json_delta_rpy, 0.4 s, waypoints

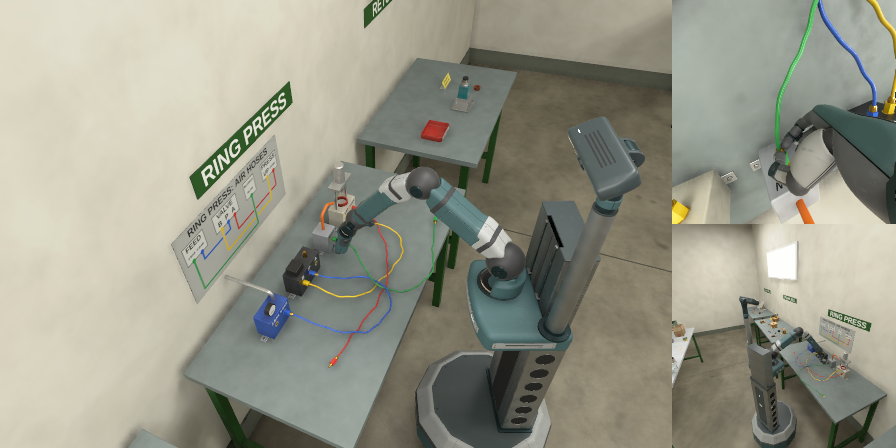R 595 -357 54, 33 -78 -54, 25 62 -74, 1, tips 20 34 107, 19 56 107, 7 45 63. Base. Camera 453 1008 1473, 7 -71 -70, -100 -4 -7

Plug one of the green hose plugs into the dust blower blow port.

{"arm": {"position": {"x": 13.8, "y": -10.0, "z": 2.2}, "rotation": {"roll": -0.4, "pitch": -0.6, "yaw": -0.1}, "grip": 0.00, "thumb": {"thumb_x": 2.0, "thumb_y": 27.0, "thumb_z": -20.4}, "index": {"index_x": 6.2, "index_y": -25.9, "index_z": -18.9}, "middle": {"middle_x": 0.0, "middle_y": 0.1, "middle_z": 0.0}}, "base": {"forward": 0.1, "left": 0.0, "turn_left": 0.0}}
